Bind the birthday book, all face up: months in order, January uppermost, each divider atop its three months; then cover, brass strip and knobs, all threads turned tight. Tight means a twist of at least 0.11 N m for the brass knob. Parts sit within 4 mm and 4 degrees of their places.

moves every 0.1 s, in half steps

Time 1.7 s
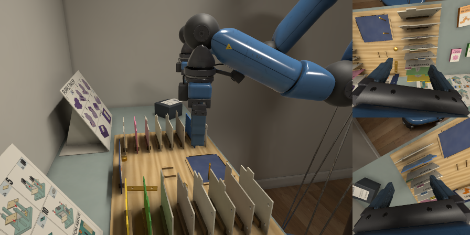C520 R509567496500600500495500400094e587524484 L510561380500600500494500400094e586527373

hold
B500498502
B499494509
B499488518
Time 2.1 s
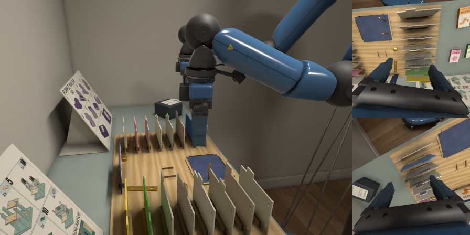C520 R508567495500600500496500400094e586524485 L511562379500600500496500400094e586527373

B498482527
B497477535
R501500504 L501498504 B497472543
B497467550
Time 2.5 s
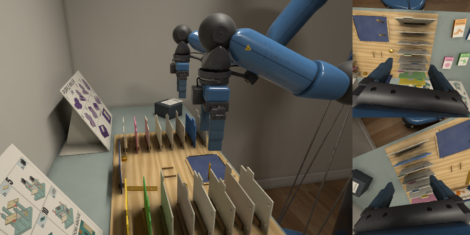C520 R502567489500600500508500400094e582524487 L518561374500600500508500400094e593527376

B497462557
B497458563
B497455569
B497452573
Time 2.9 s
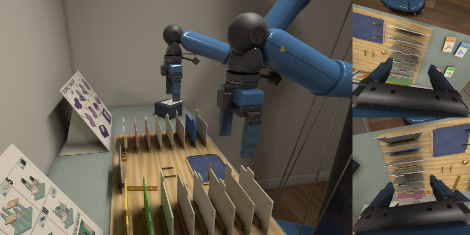C520 R493567475500600500530500405094e569524491 L534561366500600500530500405094e608527386

B497450576
B497449578
B497448580
B497447580
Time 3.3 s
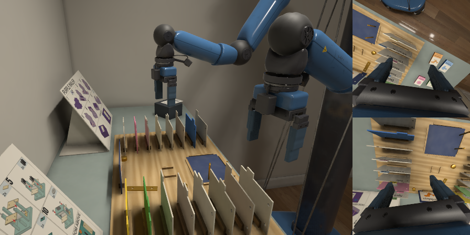C520 R487566460500600500550500413094e560524492 L551561363500600500550500413094e617527396

B497447580
B497448579
B497450576
B497453572
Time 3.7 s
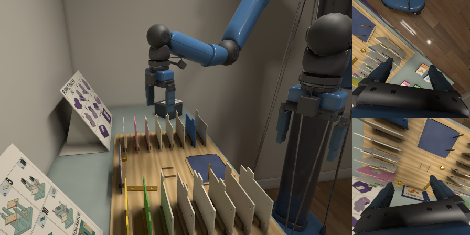C520 R484567442500600500569500428094e547524490 L569561363500600500569500428094e625527411

B497456568
B497459563
B497463557
B497467550
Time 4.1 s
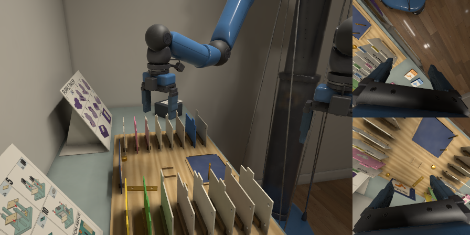C520 R485567427500600500581500442094e537524486 L583561365500600500581500442094e629527424

B497472543
B498477535
B498483526
B498489518
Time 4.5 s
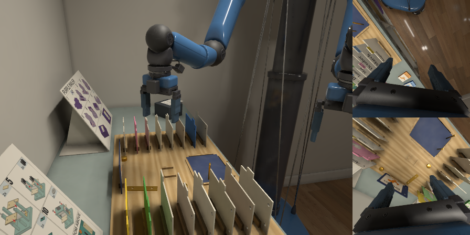C520 R486567420500600500587500450094e532524483 L590561368500600500587500450094e631527432

B499495509
hold
hold
hold
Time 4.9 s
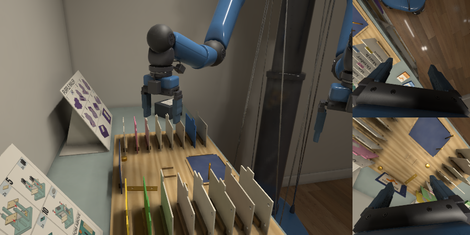C520 R487567419500600500587500451094e532524483 L591561368500600500587500451094e631527433

hold
hold
R498494489492494500460 L484502517504500509460
R502488474485488503460 L470506534511500517460
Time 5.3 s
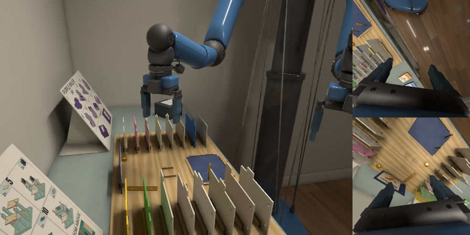C520 R486566417500600496589499454094e532524483 L589562371496600503587505451094e631528433

R502482464479482504460 L461508547515500524460
R503480458475480503500 L454508551516502528500
R501480455472480504500 L451508555518502530460
R501480457472480504460 L449506556520502531460
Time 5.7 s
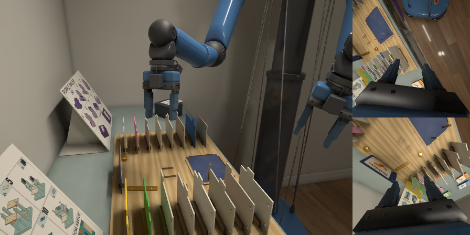C520 R487561406499597475595494470050e532525484 L577564384473595518582532453045e634531439

R501478457474478505464 L449506556520500529460
R501478455474478505500 L451504555518500530470
R503478456472480504500 L459496559518502530500
R503478458473480502500 L466482562520502529500
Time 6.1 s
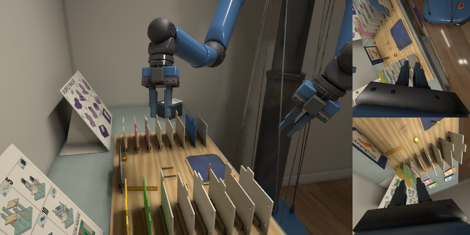C520 R487557398501591459599493486028e532525485 L568564395455585529573553458015e636532443

R503478458473478502500 L477460567521502527500
R503476456472478504500 L488442573521504527500
R505476458472480504500 L496430577523504527500
R505476458474480505500 L498426577523504527500
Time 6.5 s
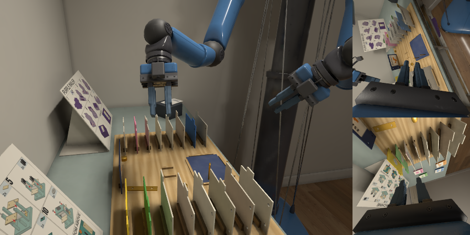C520 R488552388506581442600494503028e531525485 L566551411440568543560573467015e641535449

R505478458474480505500 L498426575523504527500
R505478460474480505500 L500426574523504527500
R504480464477482503500 L500434566520504523500
R502482472481484502500 L499448551517504518500
